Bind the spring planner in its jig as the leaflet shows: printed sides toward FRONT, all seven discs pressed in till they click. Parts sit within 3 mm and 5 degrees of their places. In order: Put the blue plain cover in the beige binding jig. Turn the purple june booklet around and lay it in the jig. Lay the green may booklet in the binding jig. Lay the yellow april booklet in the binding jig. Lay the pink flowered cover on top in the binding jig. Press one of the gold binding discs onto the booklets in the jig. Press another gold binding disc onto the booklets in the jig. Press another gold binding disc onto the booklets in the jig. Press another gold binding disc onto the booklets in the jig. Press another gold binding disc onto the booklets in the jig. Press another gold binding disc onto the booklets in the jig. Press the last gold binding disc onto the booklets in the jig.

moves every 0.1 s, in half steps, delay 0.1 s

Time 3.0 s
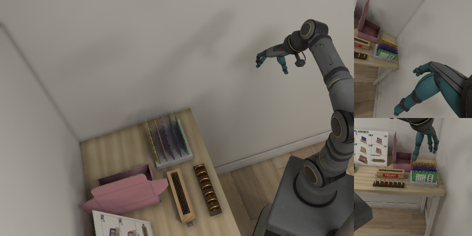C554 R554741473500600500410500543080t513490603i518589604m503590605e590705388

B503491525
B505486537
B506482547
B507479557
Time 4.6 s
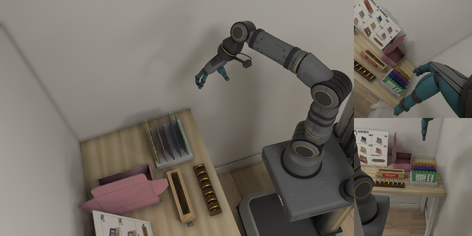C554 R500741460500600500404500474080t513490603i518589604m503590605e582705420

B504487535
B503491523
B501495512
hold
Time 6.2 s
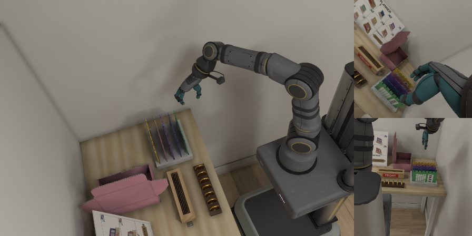C554 R479764462498600499406498467044t513511605i518568606m503568605e565706428

R422626537501504504500t500510500i500488500m500488500
R421626538500504506500t500509500i500494500m500495500
R422624537498504506500t500504500i500495500m500495500
R428618534498504506500m500499500
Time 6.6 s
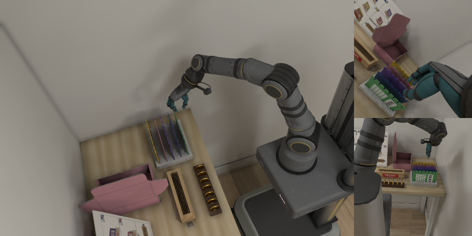C554 R465786468496600498405496469017t513525605i518554606m503555605e546714435

R438606529t501505498i500494498m500496499
R455586521501504504500t500502500i500499500m500498500
R470564512i500501500m500499500
R484540506
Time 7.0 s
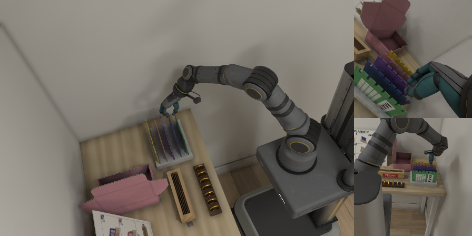C554 R456802472494600497405494470011t513528604i518550605m503552605e537722441

hold
hold
R498502499
R498500499
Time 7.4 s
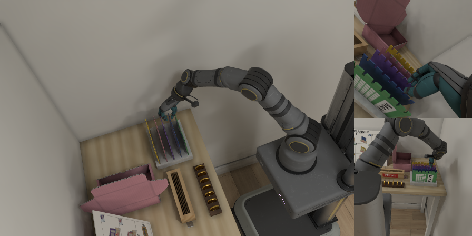C554 R454806473493600498404493471012t513527605i518552605m503552605e535723442

hold
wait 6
R503514497
R505530497
R505542495
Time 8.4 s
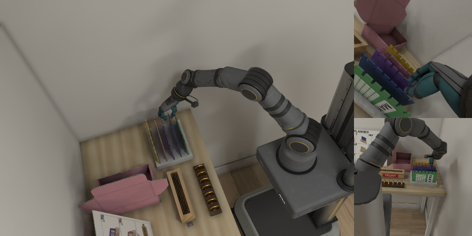C554 R454807473493600498404493471012t513527605i518552605m503552605e535724442

R505544497
R502542499
R502536501t500503500i500497500m500497500
R500526500t500506500i500495500m500495500
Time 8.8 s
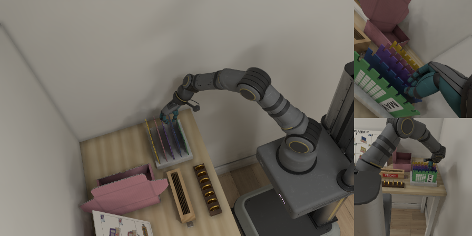C554 R455813473493600498405493471012t513527605i518552605m503552605e534726444

R500516500i500495500m500495500
Rt500506500i500494500m500494500
Rt500506500i500494500m500494500
Rt500502499i500497499m500499499
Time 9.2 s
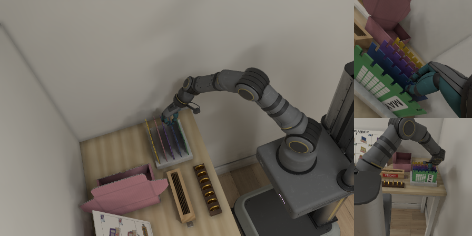C554 R455816473493600498405493471000t513533605i518546606m503546606e533727445

Rt500506497i500496498m500499498
Rt501508496i499496497m500499498
R498496499t501511497i500496498m500496499
R498478499m500497500
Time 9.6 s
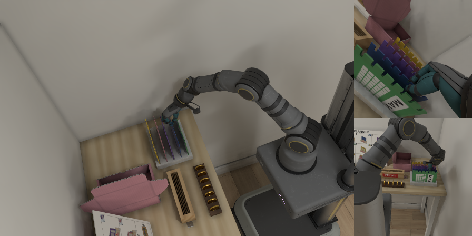C554 R455816473493600498404493471000t513534604i518544606m503545605e533727445

R498452499t501508498
R500418500
R500392500
R501372498
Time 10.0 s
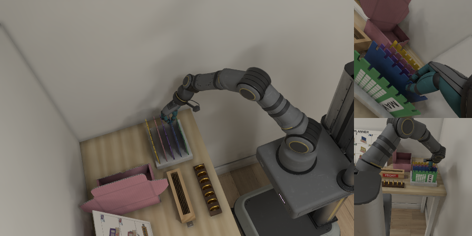C554 R455810473493600498404493471000t513534605i519545606m503545606e535725443

R500366500
R500382500m500496498
R500406500
R500442500
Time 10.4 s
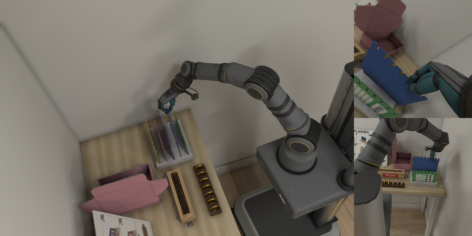C554 R455789473493600498405493471000t513534605i519545606m503544605e541718438

hold
R498488499
hold
hold
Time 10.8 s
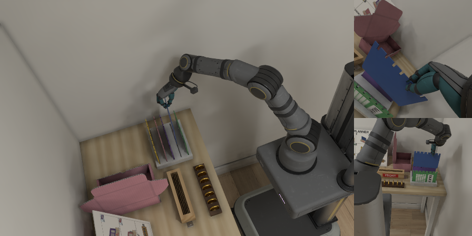C554 R455783473493600498404493471000t513534605i519545606m503544605e542717438

hold
R498500479498500499500
R494500455496498499500
R491500421497496497500
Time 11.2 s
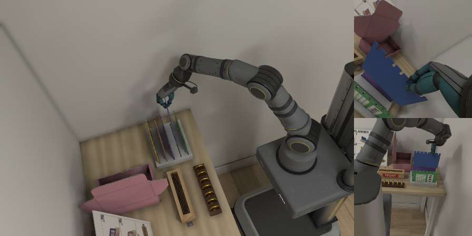C554 R455783471493600498404493471000t513534605i519545606m503544605e542717437

R485498394495496496500
R484498375495496496500
R485498367493496496500
R484500363493494496500
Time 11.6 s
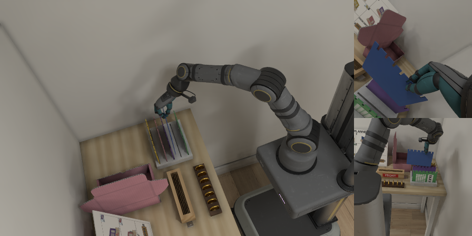C554 R453783455495600495405494470000t513534605i519545606m503544605e544714431

R486500361493494496500
R494500362
R505498362494496498500
R519502364
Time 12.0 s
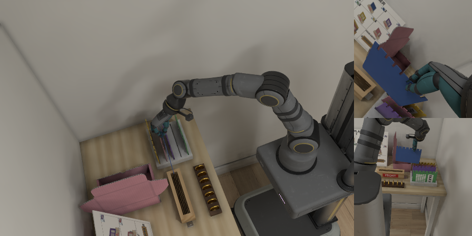C554 R451784434497600492406494467000t513534605i519545606m503544605e547712426

R528510369
R531534388
R526560414
R517578447
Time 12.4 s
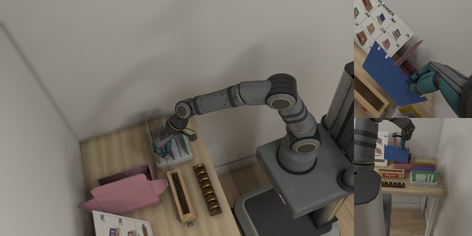C554 R455785416497599490406494466000t513534605i519545606m503544605e551710422

R507582473
R503570490
R500552500
R499532502
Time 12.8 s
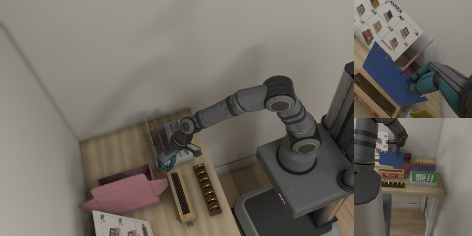C554 R457797409497599490406494466000t513534605i519545606m503544605e548711421

hold
hold
R500502500
hold
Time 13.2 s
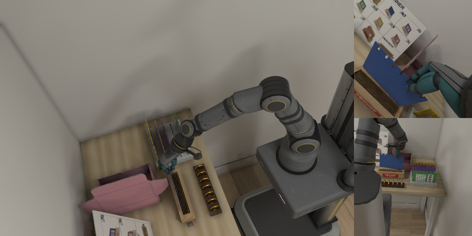C554 R457801409497599490406494466000t513534605i519545606m503544605e546712422

hold
hold
R498502501499498498500
R498506501499498496500
R497506503
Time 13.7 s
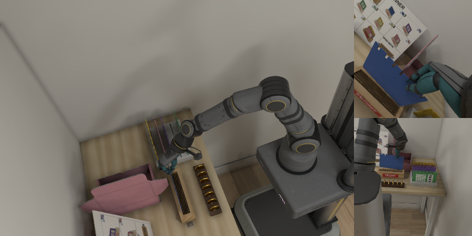C554 R457802409498599490406495466000t513534605i519545606m503544605e546713422

R499506502
R499510502
R500514500
R500514500
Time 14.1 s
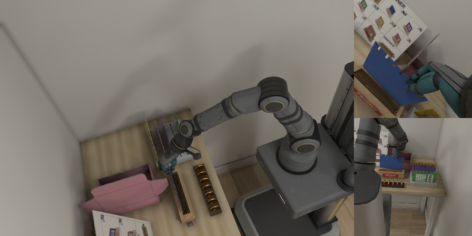C554 R457803409499599490406496466000t513534605i519545606m503544605e545713422

hold
hold
hold
hold
R500506500
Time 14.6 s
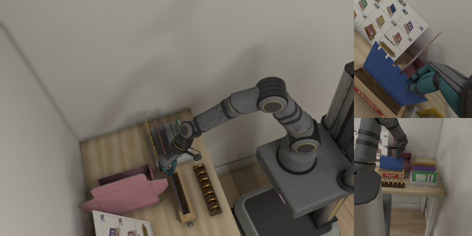C554 R457804409499599490406496466000t513534605i519545606m503544605e544714423

R500512500
R500520500
R501522498504500501500
R502526492508500502500
